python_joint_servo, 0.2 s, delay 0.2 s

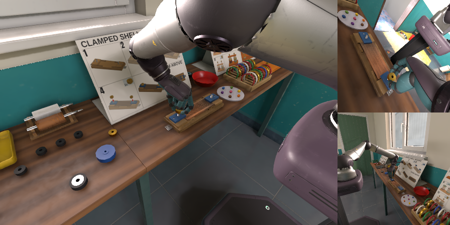R joints -55 72 -59 81 -142 -91 -42, 468 117 68, 0 -1 -100, -84 -54 0, 20, tips 15 30 124, 24 66 125, 6 64 125, -10 43 56, -22 41 51. Torso joints 640. Base. Camera 125 452 446, 59 -50 -64, -63 -77 2
arm.servo_j([-0.966, 1.249, -1.038, 1.419, -2.478, -1.592, -0.728])
arm.gripper.move(0.020)
arm.move_thumb(0.015, 0.030, 0.124)
arm.move_index(0.024, 0.066, 0.125)
arm.move_middle(0.006, 0.064, 0.125)
arm.move_ring(-0.010, 0.043, 0.056)
arm.move_little(-0.022, 0.041, 0.051)
torso.move(0.640)
base.move(0.000, 0.000, 0.000)

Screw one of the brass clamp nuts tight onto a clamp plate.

arm.servo_j([-0.963, 1.256, -1.030, 1.421, -2.468, -1.579, -0.730])
arm.gripper.move(0.005)
arm.move_thumb(0.016, 0.039, 0.121)
arm.move_index(0.023, 0.061, 0.124)
arm.move_middle(0.007, 0.060, 0.124)
arm.move_little(-0.021, 0.041, 0.051)
